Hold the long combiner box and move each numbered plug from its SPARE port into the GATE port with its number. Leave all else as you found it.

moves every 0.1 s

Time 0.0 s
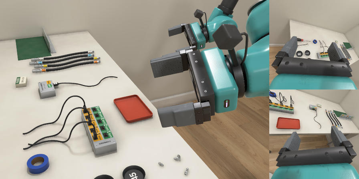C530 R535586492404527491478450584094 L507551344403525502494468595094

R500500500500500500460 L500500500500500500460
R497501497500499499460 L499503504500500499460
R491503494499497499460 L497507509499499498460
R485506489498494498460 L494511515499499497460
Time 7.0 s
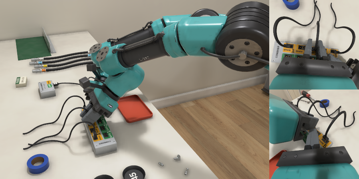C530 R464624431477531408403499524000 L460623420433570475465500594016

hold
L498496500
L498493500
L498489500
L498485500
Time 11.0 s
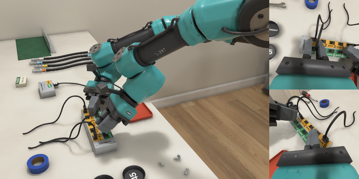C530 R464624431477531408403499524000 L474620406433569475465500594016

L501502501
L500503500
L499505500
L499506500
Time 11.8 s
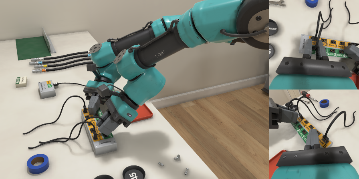C530 R464624431477531408403499524000 L475622407433569474465500593016

L499508500
L500511500
L500513500
L500514500
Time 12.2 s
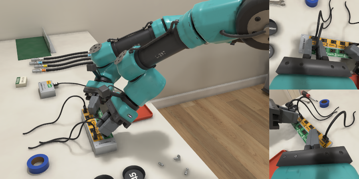C530 R464624431477531408403499524000 L475623407432569474464500593016

L500514500
L500512500
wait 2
L500506500501500499510
L499501500501500499507
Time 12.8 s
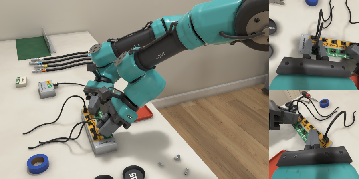C530 R464624431477531408403499524000 L475624407432569475464499593021

L498494500
L497485499
L498485500
L499488500
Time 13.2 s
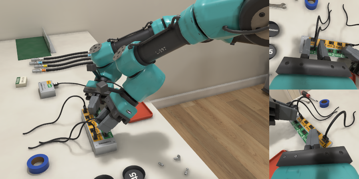C530 R464624431477531408403499524000 L474618407433569475464499593023

L499492500
hold
hold
L500500500500500500488
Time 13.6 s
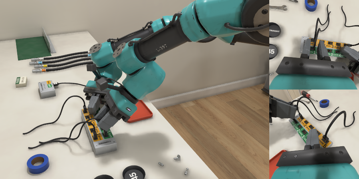C530 R464624431477531408403499524000 L474617406433569475464499593023

hold
hold
hold
L499501500
L499504500
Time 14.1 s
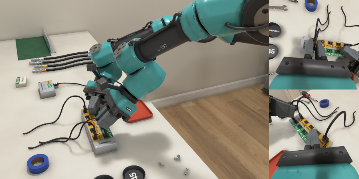C530 R464624431477531408403499524000 L474616406432569475464499593011

L499508500
L500511500
L500512500
L500513500
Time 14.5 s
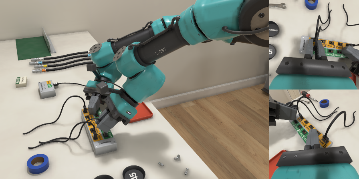C530 R464624431477531408403499524000 L474619406432569475464499593011

L501516500
L501517499
L501518499
hold
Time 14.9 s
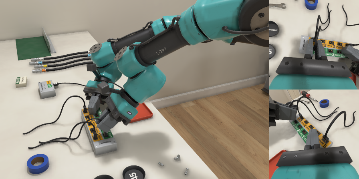C530 R464624431477531408403499524000 L475619407431568475464499593011

hold
hold
L499511499
L499504499500500497512
L498497499500500498500
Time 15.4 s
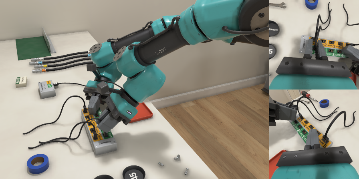C530 R464624431477531408403499524000 L475619407433569475464500593013

R503521497 L500491500
R502515498 L505489503
R501507499 L511493505
R500502499 L517495506
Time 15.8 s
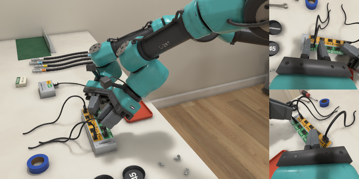C530 R464624431477532408403500524000 L478616408433570475464500593023

R500497499 L518494506500500500484
R500493500 L512490503500500499500
R500491499502500500500 L504486498501500498500
R502495493504500499500 L500490491502500494500
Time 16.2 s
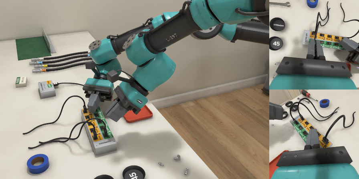C530 R464621431478535409403500524000 L482611408434571476465499594004

R505499485507500499500 L496496486503500491500
R507503476510500497500 L486504485503500493500
R508503472512500496500 L477509486502500495500
R508502476511500497500 L478510490501500497500
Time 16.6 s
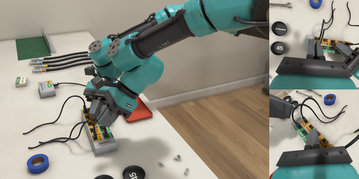C530 R467622422479547414403500524000 L477613403441578478464500593004

R506502482509500498500 L484507494
R503504490 L491505497
R501509496 L497505499
R501510500 L500504500
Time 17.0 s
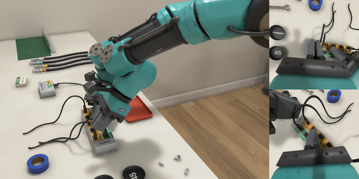C530 R468624417480554418403500524000 L472615401442579478465500593004

R501509499 L500503500
R502514498
R503518498 L500501500500500499500
R503519498
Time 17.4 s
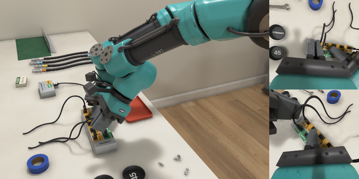C530 R468624417479553418403499524000 L472616401443579478464500593004

hold
hold
L499501503500500500520
L498501506
L497501509
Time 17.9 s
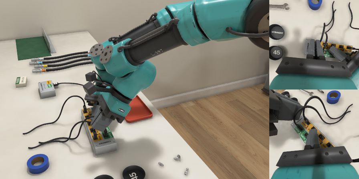C530 R468624417479553418403499524000 L472616402443579478464500593003

L496501509
L493504506
L490508502
L490511499
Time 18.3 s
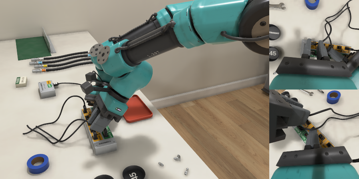C530 R468624417479553418403499524000 L470617404443579478464500593020

L492513498
L493514498
L494514498
L496510499
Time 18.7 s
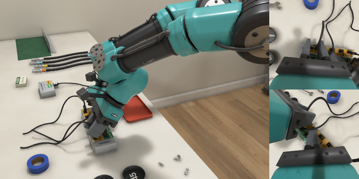C530 R468624417479553418403499524000 L467621404443579478465500593024

L498505499
R503519498
L500502500500500500477
L500502500
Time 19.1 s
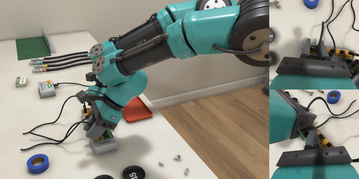C530 R469624417479553418403499524000 L467623404443579479465499593020

hold
hold
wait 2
L499498499
L499494499
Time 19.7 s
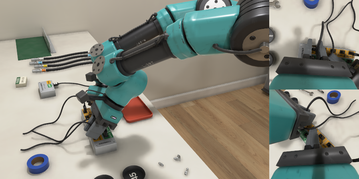C530 R469624417479553418403499524000 L467623404443579478464500593016

L499490499
L499487500
L499483500
L499482500
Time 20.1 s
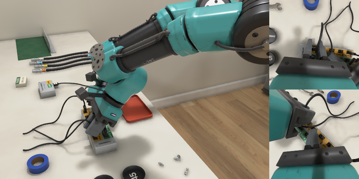C530 R469624417479553418403499524000 L467619403443579479464500593016

L499486500
L500496500
hold
hold
hold
